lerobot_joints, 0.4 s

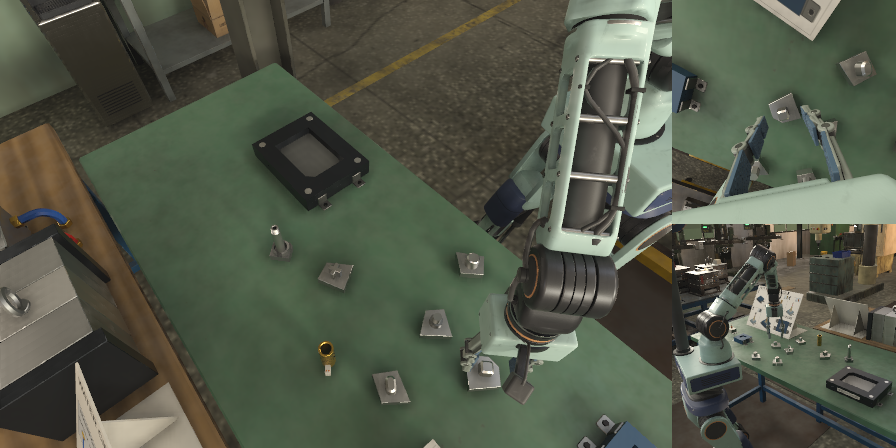R joints -7 45 37 96 -34 50 -4, 464 290 83, 0 0 -100, 88 -47 0, 60. Torso joints 405. Base. Camera 721 389 736, -16 -55 -82, -93 35 -6
{"j1.pos": -7.3, "j2.pos": 45.0, "j3.pos": 37.2, "j4.pos": 96.4, "j5.pos": -33.7, "j6.pos": 50.5, "j7.pos": -3.7, "grip.pos": 44, "t1.pos": 405.0, "forward.pos": 0.0, "left.pos": 0.0, "turn_left.pos": 0.0}

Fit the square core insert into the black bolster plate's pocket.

{"j1.pos": -7.6, "j2.pos": 45.6, "j3.pos": 36.4, "j4.pos": 96.9, "j5.pos": -34.4, "j6.pos": 48.9, "j7.pos": -3.1, "grip.pos": 44, "t1.pos": 405.0, "forward.pos": 0.0, "left.pos": 0.0, "turn_left.pos": 0.0}
